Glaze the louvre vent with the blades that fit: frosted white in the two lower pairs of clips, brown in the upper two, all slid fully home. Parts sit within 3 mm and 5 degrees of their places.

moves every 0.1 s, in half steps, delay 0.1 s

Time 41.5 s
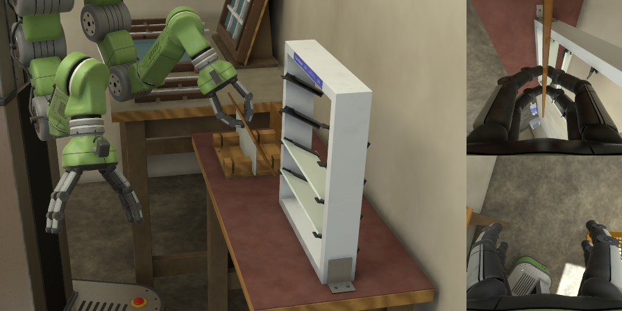C525 R440650514509589456414485452126t518426647i518574647m482574647r482426647e405635600 L507644617556578474583446515000t519507646i518492647m482493646r482507646e433643681

L508444406506500459500
L509446408506500459500
L509446410506500459500
L508448415506502462500
L507454428504502466500
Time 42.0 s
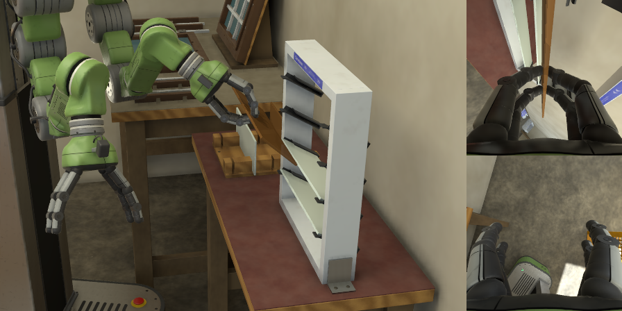C525 R440650514509589456414485452126t518426647i518574647m482574647r482426647e405635600 L511631592580556479559420512000t519507646i518492647m482493646r482507646e433638666

L505462442505502472500
L503474462503502479500
L501484484
Le497480503
Le497482506
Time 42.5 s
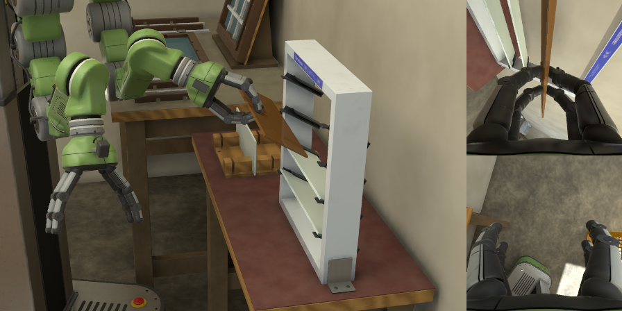C525 R440650514509589456414485452126t518426647i518574647m482574647r482426647e405635600 L512624581588542479545411508000t519507646i518492647m482493646r482507646e432635657

Le497480506
hold
L501498501
L510504504500498497500
L521510506498496496500
L526514508
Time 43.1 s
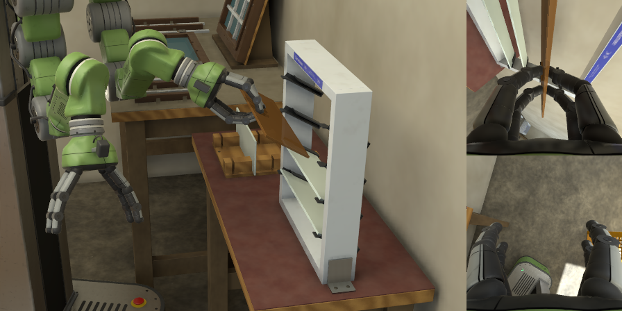C525 R440650514509589456414485452126t518426647i518574647m482574647r482426647e405635600 L513625581589542480544411509000t519507646i518492647m482493646r482507646e433635658

L527514509
L527516509500500497500
L529516510
L529514507
L530514509
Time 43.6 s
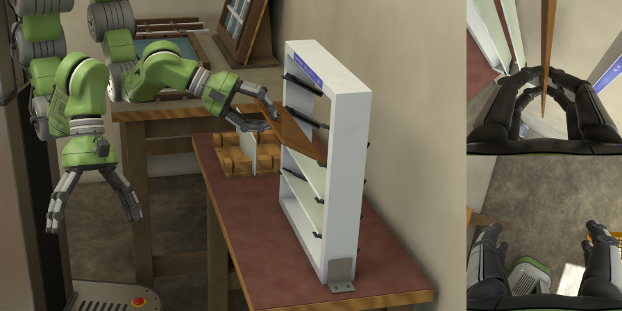C525 R440650514509589456414485452126t518426647i518574647m482574647r482426647e405635600 L521630583589540481543410510000t519507646i518492647m482493646r482507646e435635659

L530516509m500530481r500468479
L532518510
L534518510
L536520511
L536518511
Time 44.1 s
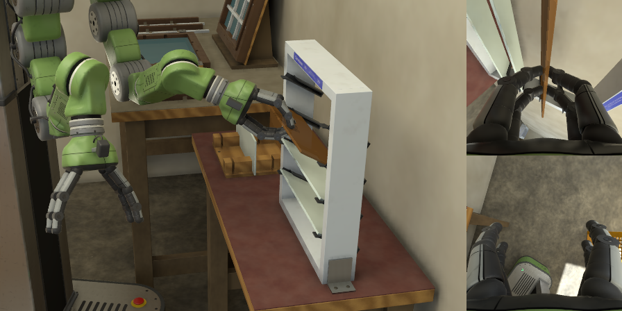C525 R440650514509589456414485452126t518426647i518574647m482574647r482426647e405635600 L530635584589540481543410510000t519507646i518492647m482493646r482507646e439635660

L534518510
L529514507
L522510509
L516506506
L512504505
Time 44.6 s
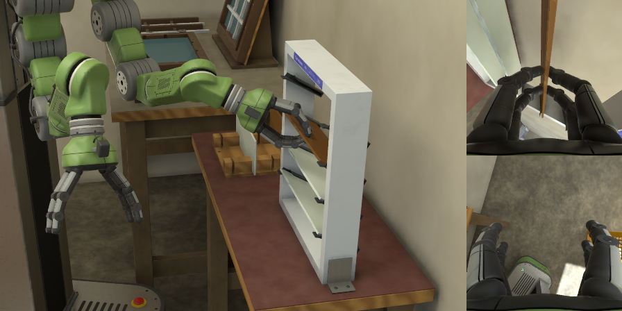C525 R440650514509589456414485452126t518426647i518574647m482574647r482426647e405635600 L539640586589540481543410510000t519507646i518492647m482493646r482507646e442635661

L506502505
hold
hold
hold
L500498503t500489494i500518491m500516492r500483491
L497498503t500501500i500501500m500501500r500499500
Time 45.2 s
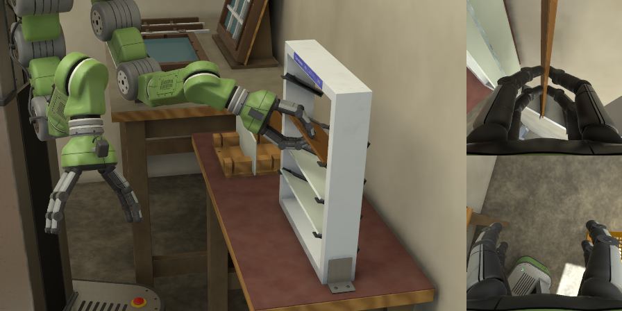C525 R440650514509589456414485452126t518426647i518574647m482574647r482426647e405635600 L540641587590540480542410510000t518507646i518492646m482493646r482507646e443635661

Li500499500m500499500r500501500
L497498503t500501500i500499500m500499500r500501500
Lt500502500i500499500m500499500r500501500
L496496502i500498499m500498499r500502499
L486490501t500506500i500495499m500494500r500506500
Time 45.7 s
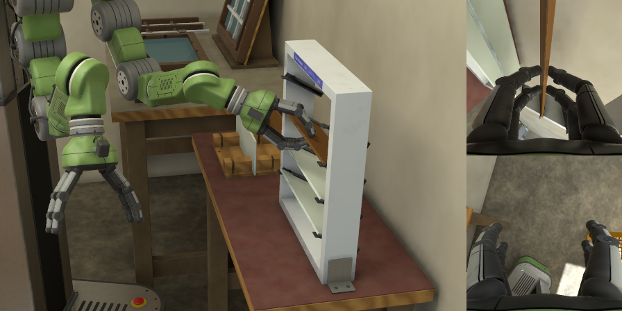C525 R440650514509589456414485452126t518426647i518574647m482574647r482426647e405635600 L540641587590540480542410510004t518509646i518489647m482490647r482509647e442635661

L473484497i500495499m500494500
L456476495i500496499m500495500
L443466491i500498500m500499500
L443466491i500500501
L452472493
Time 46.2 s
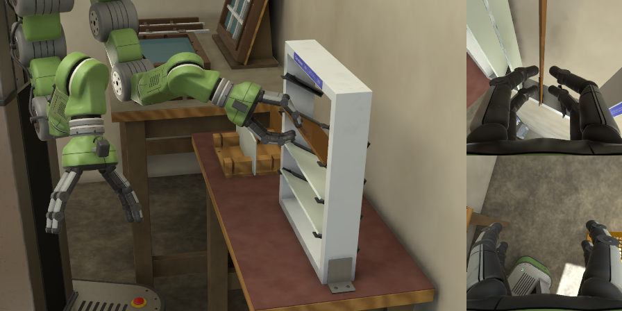C525 R440650514509589456414485452126t518426647i518574647m482574647r482426647e405635600 L531635585590540480542410510015t518515646i518484646m482483646r482515647e439635661

L470482497i500501500
hold
hold
hold
L484510523498500511500
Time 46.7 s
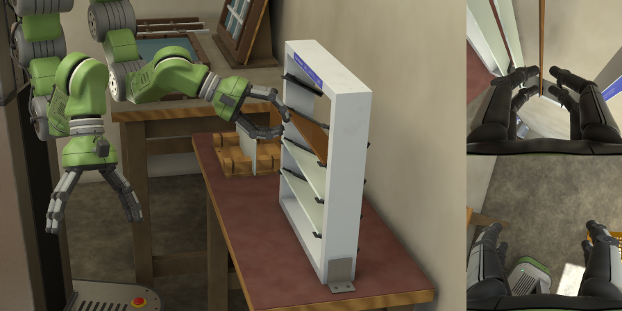C525 R440650514509589456414485452126t518426647i518574647m482574647r482426647e405635600 L526632584590540481542410510014t518515646i518485646m482484646r482515647e437635660

L468522549495500520500
L459534571493502529500
L456540582491502533500
L458542592491502536500
L465542596493500537500
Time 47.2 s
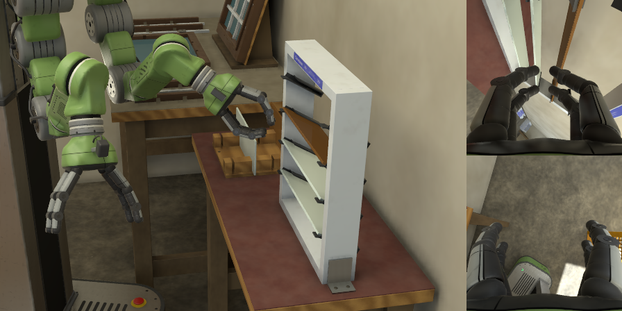C525 R440650514509589456414485452126t518426647i518574647m482574647r482426647e405635600 L517640598579557477560422514014t518515646i518484646m482484646r482515647e434640670

L474542601492500539500
L481542605493500537500
L490538608493502534500
L500536609493502534500
L510534610493500531500
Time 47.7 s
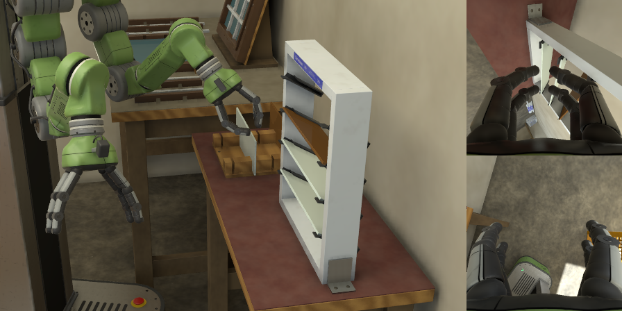C525 R440650514509589456414485452126t518426647i518574647m482574647r482426647e405635599 L512651625557577471582446518014t518515646i518484646m482484646r482515647e430645686

L518530610495500528500
L525526608495500526500
L534524608495500526500
L539522605495500523500
L542520605497500521500
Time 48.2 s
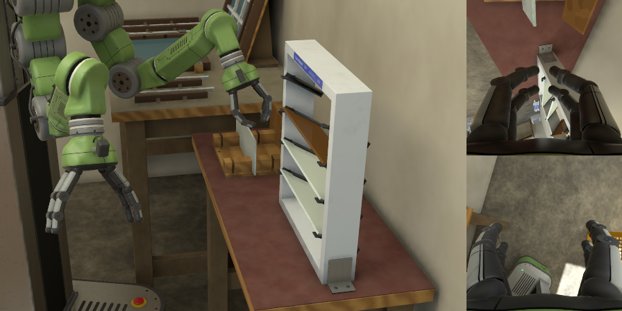C525 R440650514509589456414485452126t518426647i518574647m482574647r482426647e405635599 L518659652537586465593468520014t518515646i518484646m482484646r482515647e431645695

L544520603496500519500
L546520603496500519500
L546520603495502520500
L546518603498502520500
L542518599498500520500
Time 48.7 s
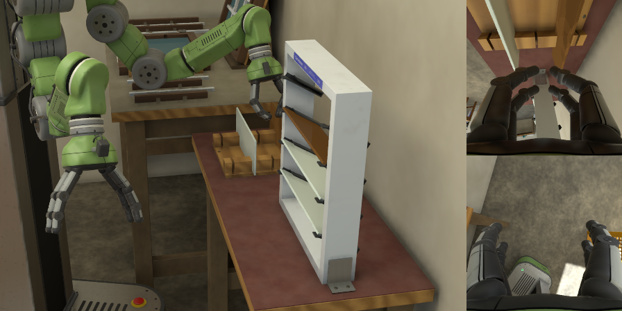C525 R440650514509589456414485452126t518426647i518574647m482574647r482426647e405635600 L529665679520590460597487519014t518515646i518484646m482484646r482515647e445641701

L540520592498500517500
L531522572499500513500
L520520552500500508500
L508512527
L502504510
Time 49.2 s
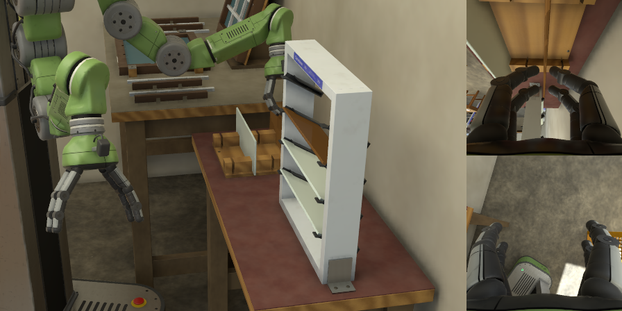C525 R440650514509589456414485452126t518426647i518574647m482574647r482426647e405635600 L537670698508591458598500519014t518515646i518484646m482484646r482515647e459634709

L497498500500498500500
L499498499
hold
L500502500
L499514499
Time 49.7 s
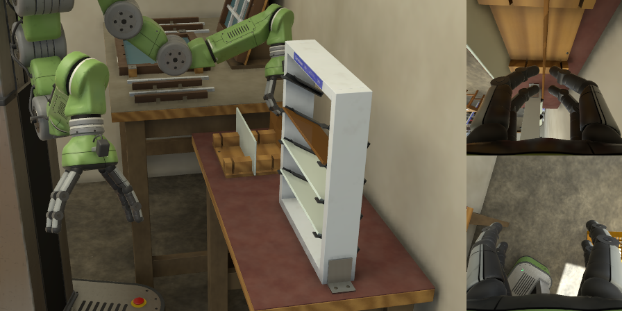C525 R440650514509589456414485452126t518426647i518574647m482574647r482426647e405635600 L538670698508591458598500520014t518515646i518484646m482484646r482515647e460634710

L499530499501502499500
L499540499
L499542499t500498500i500502500m500502500r500497500
L497538500t500496500i500505500m500504500r500494500
L497532500t500496500m500504500
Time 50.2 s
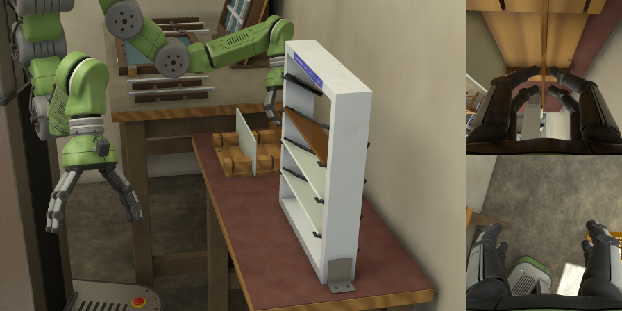C525 R440650514509589456414485452126t518426647i518574647m482574647r482426647e405635600 L538679698508591459598500519013t518514646i518485646m482485646r482514647e458636709

L497518500t500496500i500505500m500504500r500494499
Lt500496500i500505500m500504500r500494499
Lt500496500i500505500m500504500r500494500
L499498501500500500500t500496500i500500499m500505500r500499500
Lt500497499i500507497m500505498r500494497
Lt500488494i500520490m500518491r500481490
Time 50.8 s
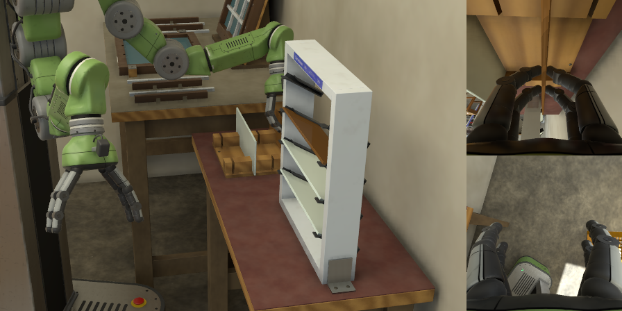C525 R440650514509589456414485452126t518426647i518574647m482574647r482426647e405635600 L538683698508591459598500519002t518508647i518490647m482490647r482508648e458637709

Lt500481488i500531482m500529482r500470481
Lt500478487i500533480m500531480r500467479
L499490501
L499476501t500480488
L499452499r500469480
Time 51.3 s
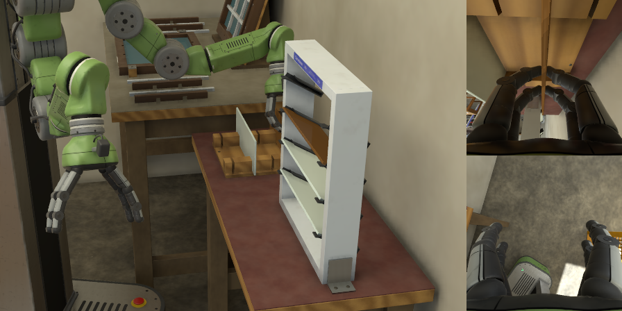C525 R440650514509589456414485452126t518426647i518574647m482574647r482426647e405635600 L538683698508591459598500519000t518506646i518492646m482492646r482506646e458637709

L499430499
L487412491
L469406474e498492490
L449418455
L433438437
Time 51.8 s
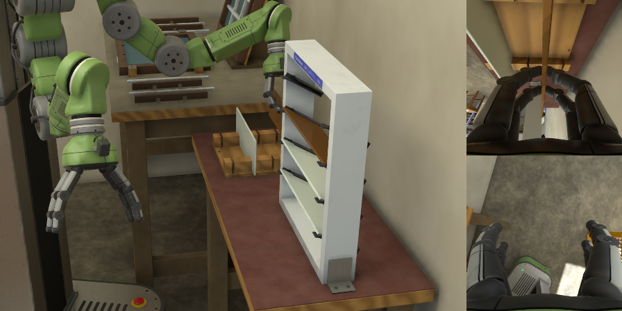C525 R440650514509589456414485452126t518426647i518574647m482574647r482426647e405635600 L535665696509591459598499519000t519507646i518492646m482492646r482506646e458634708

L424452426
L422458419499500499500
L426458418501500496500
L432456415501502493500
Re500502500 L441454410502502489500e444486475
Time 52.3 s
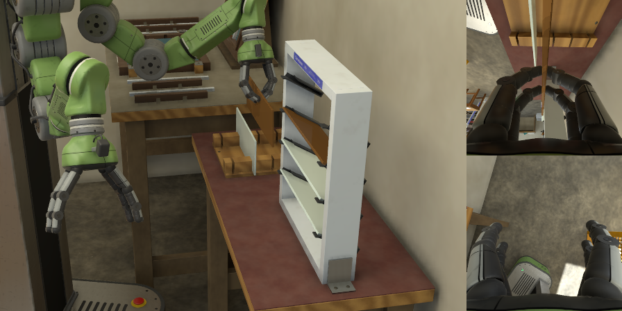C525 R440650514509589456414485452126t518426647i518574647m482574647r482426647e405635600 L517653677511591460598497520000t519507646i518492646m482492646r482506646e444635701

L448452406501502484500e455492475
L457450403501500482500e469500477
Re500498500 L465450402502500477500
L475446400503500473500
L484446400505502472500
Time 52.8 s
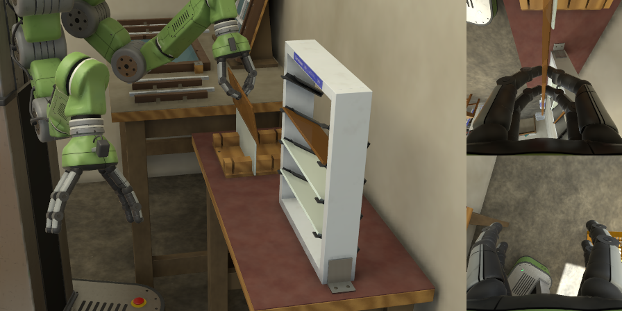C525 R440650514509589456414485452126t518426647i518574647m482574647r482426647e405635599 L505641653525589463596481519000t519507646i518492646m482492646r482506646e434634695

L492446400506502467500
L498446400506500464500
L503446399504500463500
L509446402506500462500
L513448403506500462500
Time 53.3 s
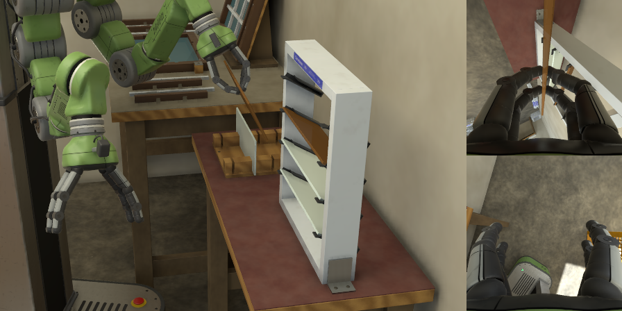C525 R440650514509589456414485452126t518426647i518574647m482574647r482426647e405635599 L505627626550581468587453517000t518507646i518492646m482492646r482506646e436634682

L513448403506500459500
L513448403506502459500
L513448403507502460500
L513450406506500462500
L512454413506500462500
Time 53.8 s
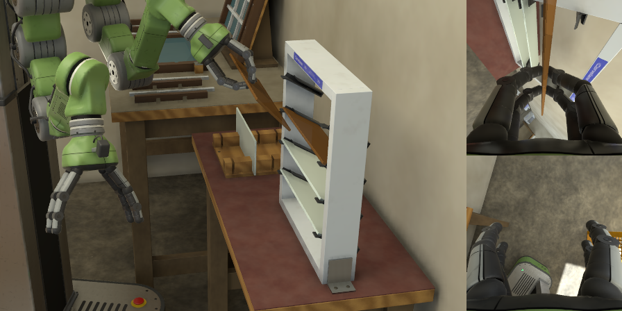C525 R440650514509589456414485452126t518426647i518574647m482574647r482426647e405635599 L510614600574561472566426513000t519507646i518492646m482492646r482506646e436630665

L511458426504502466500
L509466440503502473500
L506476462504500481500
L502488486
hold
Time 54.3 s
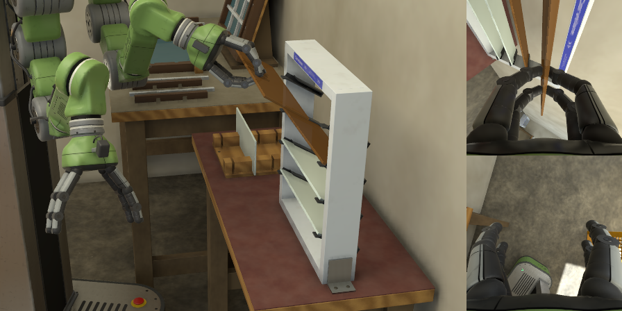C525 R440650514509589456414485452126t518426647i518574647m482574647r482426647e405635600 L513605581587542475545411509000t519507646i518492646m482492646r482506646e435626654

hold
hold
L500498503500500497500
L504500504
L516506506499500499500
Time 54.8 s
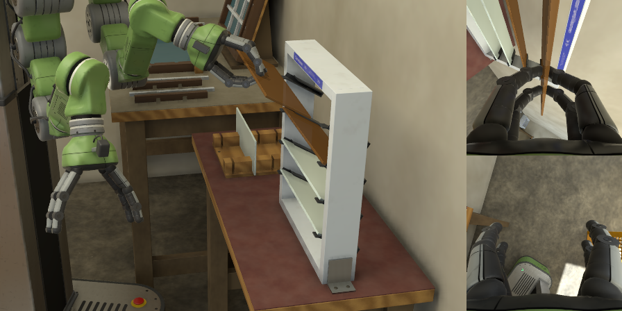C525 R440650514509589456414485452126t518426647i518574647m482574647r482426647e405635600 L513605581588541475544411509000t519507646i518492646m482492646r482506646e435626654

L524512509496498499500
L529516510
L530516509
L530514509
L529514510
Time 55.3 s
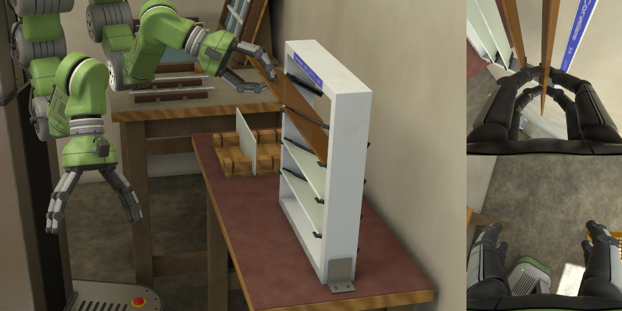C525 R440650514509589456414485452126t518426647i518574647m482574647r482426647e405635600 L520608582588540475543411511000t519507646i518492646m482492646r482506646e437627655

L529514510
L529516510
L530518509
L530516509500500497500
L527514509498500493500
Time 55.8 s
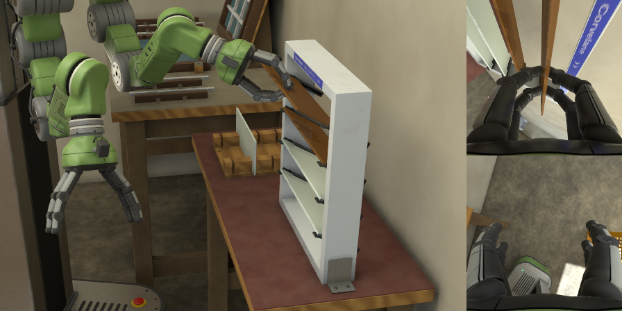C525 R440650514509589456414485452126t518426647i518574647m482574647r482426647e405635600 L528613584588540475544411511000t519507646i518492646m482492646r482506646e440628657

L523512510497498489500
L517512508498496485500
L513508507498496482500
L513508507498496482500
L514508505497498483500
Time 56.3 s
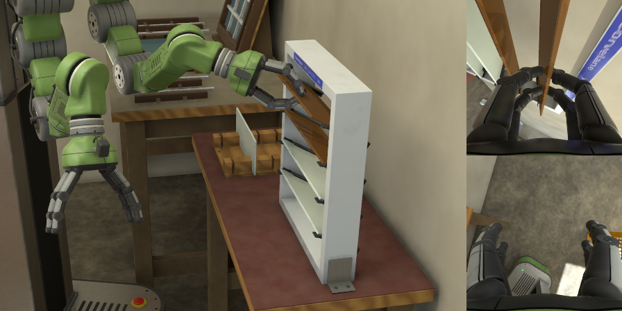C525 R440650514509589456414485452126t518426647i518574647m482574647r482426647e405635600 L535617585592531476535407513000t519507646i518492646m482492645r482507646e441631660

L514508505497498483500t500479488i500531482m500529483r500468479
L516508506497498483500
L517508508498498487500
L517508508498498493500
L516506506
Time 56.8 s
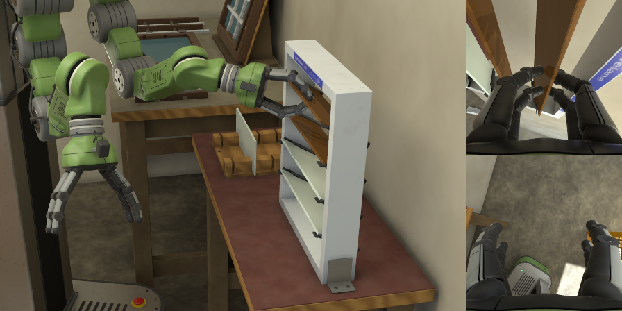C525 R440650514509589456414485452126t518426647i518574647m482574647r482426647e405635600 L539620586596519478522404516000t519507646i518492646m482492645r482507646e440634662

L510502504500500497500
hold
hold
hold
L502498504500500500500t500488494i500516493m500515493r500482491
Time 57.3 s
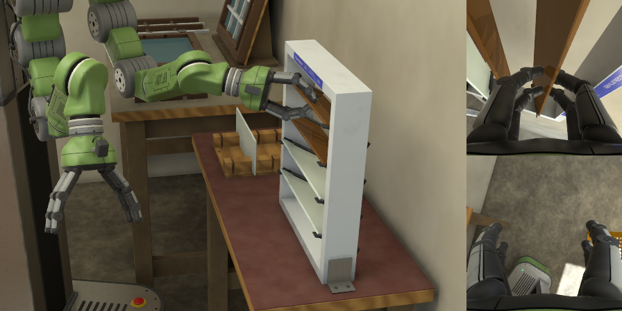C525 R440650514509589456414485452126t518426647i518574647m482574647r482426647e405635600 L541621586596517478521404517000t518507646i518492646m482492645r482507647e441634662

L499498504t500499500i500501500m500501500r500499500
Lt500501500i500499500m500499500r500501500
L500498503t500502500i500499500m500499500r500501500
L500498503t500502499i500499499m500499499r500502499
L496498502t500503500i500498500m500498500
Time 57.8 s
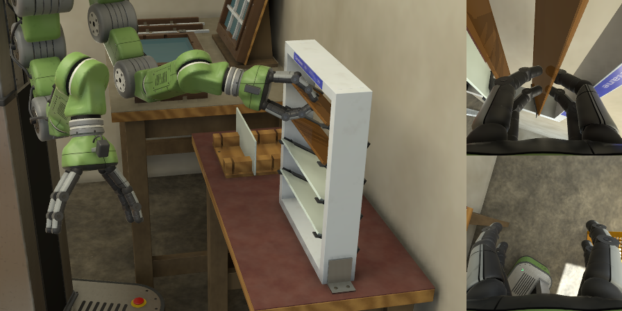C525 R440650514509589456414485452126t518426647i518574647m482574647r482426647e405635600 L541621586596517478521404517004t518509647i518490646m482490646r482509647e441634662

L486492501t500505500i500495500m500494500r500506499
L470486497i500495500m500493501
L449476493t500503500i500495500m500494501
L430470490t500503500r500504501
L419464487t500508500i500493500m500493500r500508500
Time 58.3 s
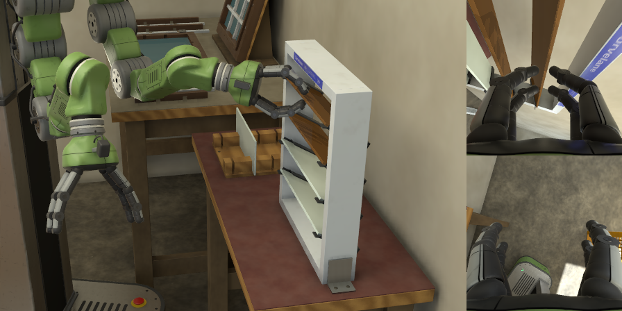C525 R440650514509589456414485452126t518426647i518574647m482574647r482426647e405635600 L534617585596517478521404517015t518515647i518483646m482482646r482515646e439634662

L416462485t500513500i500488500m500488500r500513500
L427466487t500513500i500488500m500488500r500513500
L443472491t500509500m500492500r500510500
L467486497
hold
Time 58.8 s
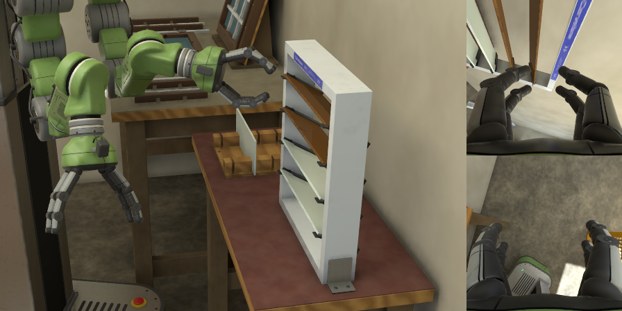C525 R440650514509589456414485452126t518426647i518574647m482574647r482426647e405635600 L516609582596517478521404517043t518530647i518471646m482470646r482529647e432634660

hold
L499500501
hold
hold
hold
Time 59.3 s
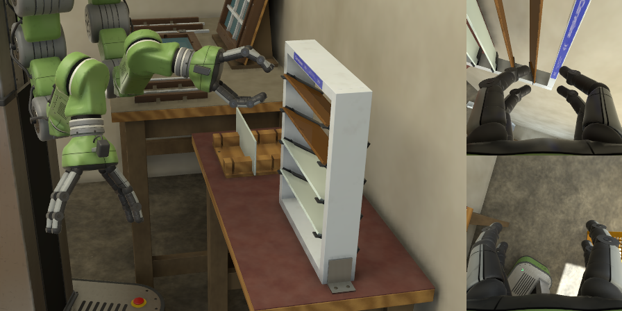C525 R440650514509589456414485452126t518426647i518574647m482574647r482426647e405635600 L515609581596517478521404517045t518531647i518470646m482469646r482531646e431634660

hold
hold
hold
hold
hold
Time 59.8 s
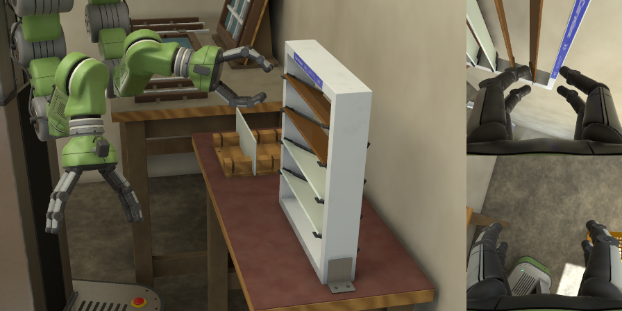C525 R440650514509589456414485452126t518426647i518574647m482574647r482426647e405635600 L515609581596517478521404517045t518531647i518470646m482469646r482531646e431634660

done
